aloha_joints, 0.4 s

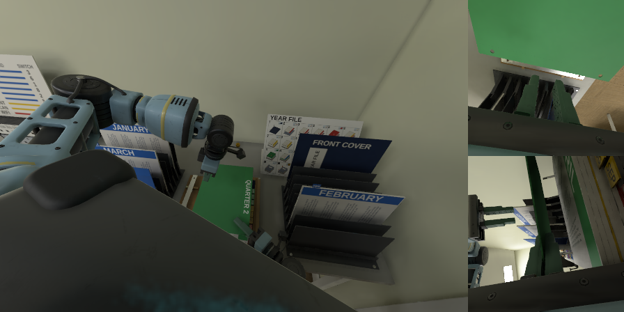R joints 9 1 -39 89 94 -34 -6, 323 152 111, 28 96 -1, 0 -1 -100, 2. L joints 105 53 -111 115 83 -90 -5, 380 312 208, -11 28 -95, -93 -38 0, 21. Torso joints 503. Base. Head 30 45. Camera 104 41 680, 61 35 -71, 50 -87 0
[1.835, 0.920, -1.936, 2.006, 1.444, -1.573, -0.084, 0.20, 0.158, 0.023, -0.684, 1.552, 1.643, -0.602, -0.107, 0.01, 0.503, 0.000, 0.000, 0.000, 0.524, 0.787]

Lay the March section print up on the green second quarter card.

[1.840, 0.931, -1.933, 2.009, 1.449, -1.574, -0.094, 0.20, 0.165, 0.019, -0.687, 1.495, 1.722, -0.605, -0.200, 0.00, 0.503, 0.000, 0.000, 0.000, 0.524, 0.786]
